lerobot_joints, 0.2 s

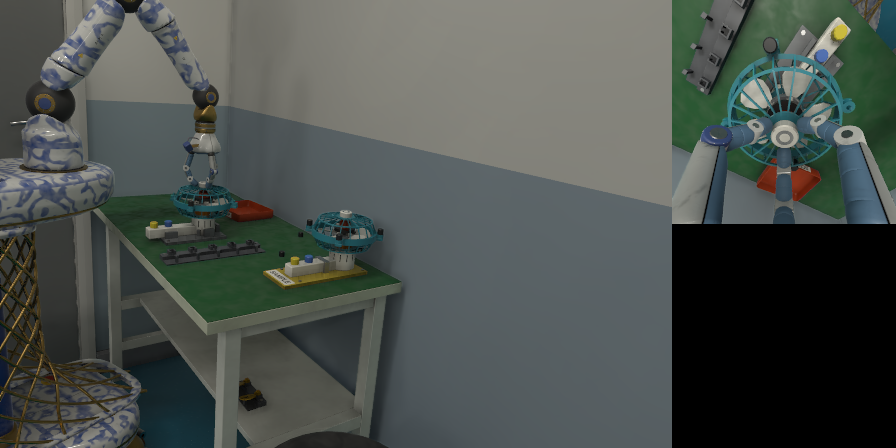R joints 43 27 16 119 -14 35 -93, 406 -191 168, 0 -1 -100, 23 97 -1, 34, tips 0 -24 146, 22 13 147, -23 13 146. Torso joints 571. Base. Camera -667 -1376 509, 81 53 -27, 57 -82 9
{"j1.pos": 42.6, "j2.pos": 27.3, "j3.pos": 16.5, "j4.pos": 119.4, "j5.pos": -14.0, "j6.pos": 35.0, "j7.pos": -92.8, "grip.pos": 24, "thumb_x.pos": 0.0, "thumb_y.pos": -23.6, "thumb_z.pos": 146.0, "index_x.pos": 21.5, "index_y.pos": 12.9, "index_z.pos": 146.5, "middle_x.pos": -22.9, "middle_y.pos": 13.1, "middle_z.pos": 146.1, "t1.pos": 570.5, "forward.pos": 0.0, "left.pos": 0.0, "turn_left.pos": 0.0}

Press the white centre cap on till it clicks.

{"j1.pos": 42.6, "j2.pos": 27.1, "j3.pos": 16.5, "j4.pos": 119.3, "j5.pos": -13.9, "j6.pos": 35.1, "j7.pos": -92.8, "grip.pos": 26, "thumb_x.pos": 0.0, "thumb_y.pos": -26.5, "thumb_z.pos": 146.0, "index_x.pos": 23.0, "index_y.pos": 13.6, "index_z.pos": 146.4, "middle_x.pos": -23.4, "middle_y.pos": 13.4, "middle_z.pos": 146.0, "t1.pos": 570.6, "forward.pos": 0.1, "left.pos": 0.1, "turn_left.pos": 0.0}
